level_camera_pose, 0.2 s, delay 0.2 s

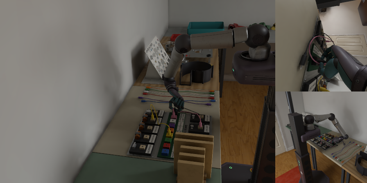R 168 847 1355, -39 70 -60, 78 -11 -62, 1, tips 15 36 106, 18 58 109, 6 45 63, -10 42 56, -22 41 51. Base. Camera 885, -3 46 89, 100 6 0
R542712589461570440578489438001t500500500i500500500m500500500r500500500l500500500 B500500500

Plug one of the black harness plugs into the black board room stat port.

R542712589461569439578489438004t503494501i500506498m500500509r500498508l501498506
